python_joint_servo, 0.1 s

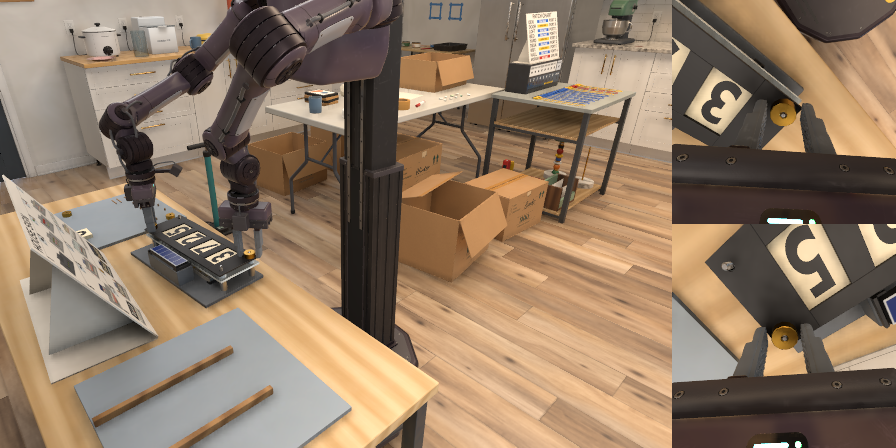R joints 39 31 -56 72 -75 -40 130, 476 -191 76, 0 0 -100, 31 95 0, 34. L joints 79 21 -131 103 -48 -19 -144, 329 94 77, 0 0 -100, -74 67 0, 34. Torso joints 852. Base. Camera 689 971 618, -51 -73 -46, -82 58 -1
right.servo_j([0.679, 0.547, -0.984, 1.254, -1.304, -0.690, 2.267])
right.gripper.move(0.034)
left.servo_j([1.380, 0.358, -2.281, 1.790, -0.830, -0.333, -2.511])
left.gripper.move(0.034)
torso.move(0.852)
base.move(0.000, 0.000, 0.000)

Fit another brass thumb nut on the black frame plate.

right.servo_j([0.706, 0.583, -1.014, 1.318, -1.345, -0.661, 2.342])
left.servo_j([1.409, 0.387, -2.266, 1.830, -0.857, -0.327, -2.474])
